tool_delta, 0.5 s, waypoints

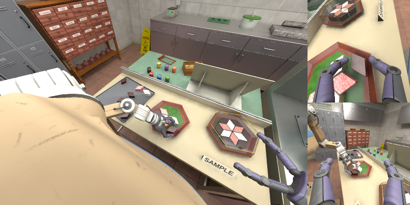R 295 332 74, -59 7 81, 81 2 59, 126, tips 0 -74 146, 0 74 147. L 114 586 251, 74 66 -8, -30 22 -93, 50, tips 0 33 146, 0 -33 146. Base. Head 44 52. Camera 631, 0 79 61, 100 0 0

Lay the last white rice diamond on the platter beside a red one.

R500501500 L489472500501500501499t500500500i500500500 B500500500
